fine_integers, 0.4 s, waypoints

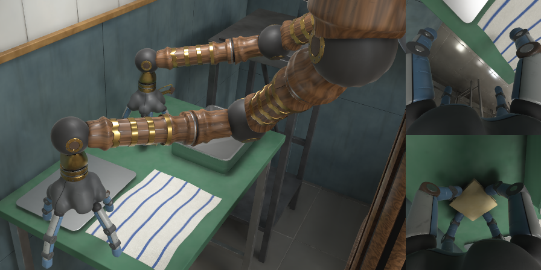R 773 -210 21, 0 0 -100, -44 90 0, 78, tips 0 -48 178, 50 0 178, 0 50 178, -49 0 178. L 586 339 94, 0 0 -100, 0 -100 0, 195, tips 0 110 179, 110 0 179, 0 -110 179, -110 0 179. Base. Camera -17 930 926, 37 -75 -54, -87 -49 7
77335,-20967,2056,7032,-30608,-59,7837,0,-4842,17838,5043,31,17816,4,4955,17816,-4945,8,17825,58645,33935,9433,-31393,-1,38,19540,0,10972,17884,10979,0,17881,-1,-10981,17880,-10984,1,17878,0,0,0

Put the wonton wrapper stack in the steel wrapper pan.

77360,-20958,3733,7031,-30609,-58,6337,0,-2442,16838,1480,-74,16339,12,1445,16348,-1457,-2,16362,58631,33925,9445,-31402,-1,35,19540,0,10972,17884,10979,0,17881,-1,-10981,17880,-10984,1,17878,-4,1,-2
